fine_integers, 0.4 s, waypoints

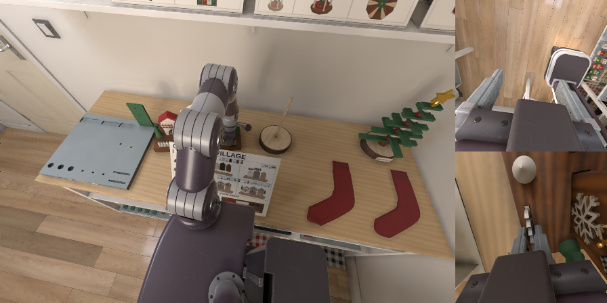R 38 -586 61, 2 0 -100, 21 -98 0, 15. L 300 453 209, 0 0 -100, 0 -100 0, 94. Base. Head -80 59. Camera -48 -68 836, 9 -51 -86, -98 -17 0
3798,-58643,6092,-31209,-3303,-274,1530,29955,45317,20880,31412,-1,-16,9400,0,0,0,-13960,10288

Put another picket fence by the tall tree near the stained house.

3490,-58316,10958,-31259,-3323,-464,1530,29968,45310,20881,31408,0,-36,9400,-1,-2,3,-13957,10288
